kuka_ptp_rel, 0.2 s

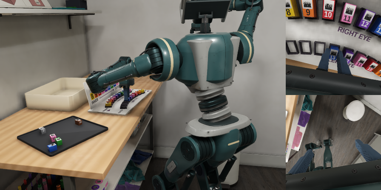R joints -21 137 33 98 -47 88 -150, 416 -296 1136, 0 0 -100, 0 -100 0, 110. L joints 60 44 -63 104 71 -100 101, 450 204 857, 0 0 -100, 74 -67 0, 19. Torso joints 355. Base. Camera -886 775 1314, 85 -43 -29, -46 -89 -4

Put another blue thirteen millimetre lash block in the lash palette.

R: PTP_REL {A1 0.07, A2 -0.05, A3 -0.02, A4 0.05, A5 -0.01, A6 0.02, A7 0.01}
L: PTP_REL {A1 0.00, A2 -0.01, A3 -0.02, A4 0.10, A5 -0.10, A6 0.02, A7 0.11}
L: GRIP(34.4)
